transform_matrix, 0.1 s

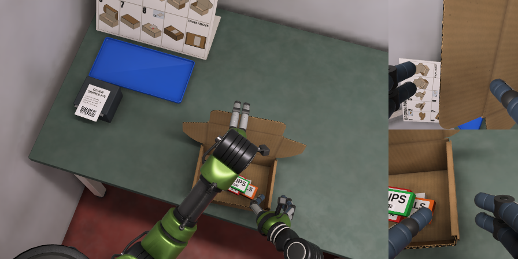R 419 -122 969, 69 -1 -72, -1 -100 0, 44, tips 0 -31 145, 12 30 147, -12 30 147. L 570 18 1151, 83 -1 -56, -56 2 -83, 76, tips 0 47 146, 12 -46 146, -12 -46 147. Base. Camera 127 52 2218, 35 7 -94, 19 -98 0
right matrix: 0.719 -0.015 0.694 0.419 -0.010 -1.000 -0.010 -0.122 0.694 0.000 -0.719 0.969; gripper: 0.044; thumb: 0.000 -0.031 0.145; index: 0.012 0.030 0.147; middle: -0.012 0.030 0.147
left matrix: -0.024 -0.558 0.829 0.570 -1.000 0.023 -0.013 0.018 -0.012 -0.829 -0.559 1.151; gripper: 0.076; thumb: 0.000 0.047 0.146; index: 0.012 -0.046 0.146; middle: -0.012 -0.046 0.147
base: 0.000 0.000 0.000

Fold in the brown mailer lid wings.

right matrix: 0.719 -0.014 0.695 0.419 -0.010 -1.000 -0.011 -0.122 0.695 0.001 -0.719 0.969
left matrix: -0.014 -0.561 0.828 0.586 -1.000 0.009 -0.011 0.017 -0.001 -0.828 -0.561 1.149
